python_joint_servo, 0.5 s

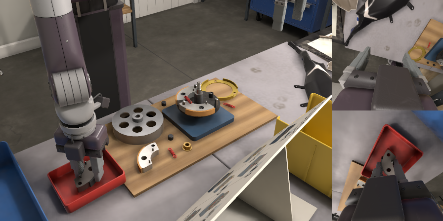R joints 12 61 33 64 0 22 33, 484 -276 33, 1 0 -100, -71 -71 0, 34. L joints 32 34 25 93 0 26 -21, 403 399 193, 1 1 -100, 18 -98 -1, 94. Torso joints 789. Base. Camera 1022 -412 596, -68 42 -60, 54 84 -2
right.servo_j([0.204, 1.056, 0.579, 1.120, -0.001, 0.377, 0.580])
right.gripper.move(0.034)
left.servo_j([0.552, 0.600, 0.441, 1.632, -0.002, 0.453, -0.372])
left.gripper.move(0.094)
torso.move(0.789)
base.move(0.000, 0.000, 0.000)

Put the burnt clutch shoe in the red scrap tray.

right.servo_j([0.202, 1.104, 0.572, 1.086, 0.000, 0.369, 0.582])
right.gripper.move(0.000)
left.servo_j([0.548, 0.605, 0.439, 1.625, -0.005, 0.458, -0.366])
